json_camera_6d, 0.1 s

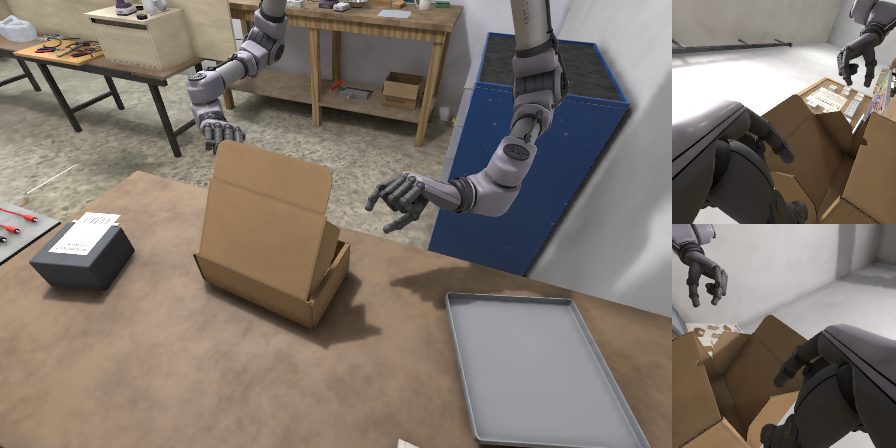R -229 -120 731, 12 95 -28, 55 -30 -78, 23, tips 15 20 124, 23 73 126, 5 44 74, -11 40 66, -27 38 59. L 84 -14 627, -77 64 4, 60 70 38, 24, tips 15 -20 124, 23 -73 125, 5 -44 74, -11 -40 66, -27 -38 60. Base. Camera 561, 1 -73 -69
{"right": {"position": [-0.229, -0.120, 0.731], "rotation": [0.827, 0.057, 0.559, 0.548, -0.297, -0.782], "gripper": 0.023, "thumb": [0.015, 0.020, 0.124], "index": [0.023, 0.073, 0.126], "middle": [0.005, 0.044, 0.074], "ring": [-0.011, 0.040, 0.066], "little": [-0.027, 0.038, 0.059]}, "left": {"position": [0.084, -0.014, 0.627], "rotation": [-0.213, -0.313, 0.926, 0.603, 0.703, 0.377], "gripper": 0.024, "thumb": [0.015, -0.020, 0.124], "index": [0.023, -0.073, 0.125], "middle": [0.005, -0.044, 0.074], "ring": [-0.011, -0.040, 0.066], "little": [-0.027, -0.038, 0.060]}, "base": [0.000, 0.000, 0.000]}

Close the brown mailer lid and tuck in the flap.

{"right": {"position": [-0.232, -0.118, 0.724], "rotation": [0.889, -0.039, 0.456, 0.435, -0.236, -0.869], "gripper": 0.028, "thumb": [0.015, 0.018, 0.124], "index": [0.023, 0.075, 0.126], "middle": [0.005, 0.044, 0.074], "ring": [-0.012, 0.040, 0.065], "little": [-0.027, 0.037, 0.059]}, "left": {"position": [0.081, -0.009, 0.630], "rotation": [-0.227, -0.461, 0.858, 0.590, 0.636, 0.497], "gripper": 0.028, "thumb": [0.015, -0.017, 0.124], "index": [0.023, -0.075, 0.125], "middle": [0.005, -0.044, 0.074], "ring": [-0.011, -0.040, 0.066], "little": [-0.027, -0.038, 0.060]}, "base": [0.000, 0.000, 0.000]}
